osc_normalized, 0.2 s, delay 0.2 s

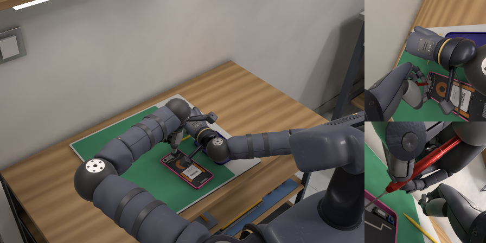R 717 37 836, 77 -5 -64, 62 31 73, 0, tips 35 65 102, 21 42 64, 5 40 64, -10 38 59, -22 38 55. L 589 113 842, -17 15 -97, -94 26 21, 0, tips 17 -36 107, 19 -57 108, 6 -46 63, -10 -43 56, -22 -42 51. Base. Camera -283 470 1796, 69 -31 -66, -39 -92 2

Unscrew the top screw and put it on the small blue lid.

[0.000, 0.000, 0.000, 0.000, 0.000, 0.000, 1.00, 0.000, 0.000, 0.000, 0.000, 0.000, 0.000, 0.000, 0.000, 0.000, 0.000, 0.000, 0.000, 0.000, 0.000, 0.000, -0.006, -0.001, -0.003, 0.002, 0.000, 0.189, 1.00, 0.000, 0.000, 0.000, 0.000, 0.000, 0.000, 0.000, 0.000, 0.000, 0.000, 0.000, 0.000, 0.000, 0.000, 0.000, 0.000, 0.000, 0.000]
